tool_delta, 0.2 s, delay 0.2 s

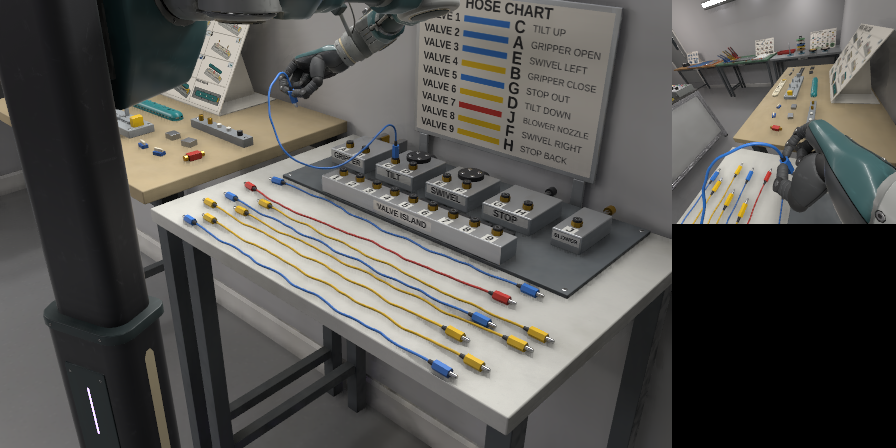R -104 416 1350, -52 70 -49, -68 1 73, 2, tips 18 35 106, 19 58 108, 6 45 62, -10 43 56, -22 42 50. Base. Camera 600, -1 46 89, 100 2 0

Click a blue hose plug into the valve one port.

R477454488464512532498t501508496i501493496m500500500r500500500l501500500
